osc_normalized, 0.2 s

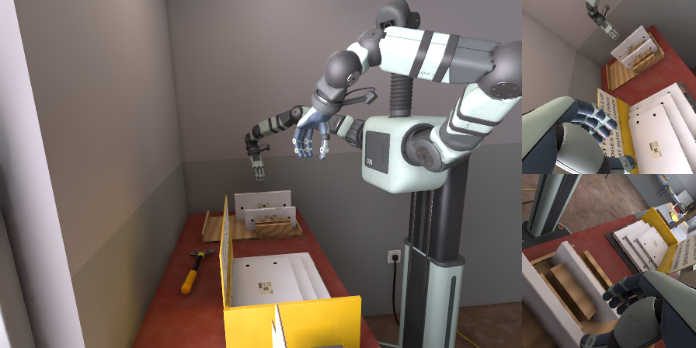R 430 -539 223, -5 -13 -99, -4 99 -13, 46, tips 12 10 105, 18 69 106, 4 69 105, -10 69 102. L 419 226 458, 0 2 -100, -35 94 1, 36, tips 12 -15 104, 18 -64 105, 3 -64 105, -10 -64 102. Base. Camera 658 893 576, -16 -96 -22, -98 17 -4

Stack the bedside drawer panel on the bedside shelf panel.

[-0.020, -0.011, -0.117, 0.000, 0.000, 0.000, 0.00, 0.007, 0.029, 0.001, 0.000, -0.018, 0.000, 0.000, -0.010, 0.000, 0.000, -0.014, 0.000, -0.002, 0.006, -0.001, 0.000, 0.000, 0.000, 0.11, 0.000, 0.000, 0.000, 0.000, 0.000, 0.000, 0.000, 0.000, 0.000, 0.000, 0.000, 0.000, 0.000, 0.000, 0.000]
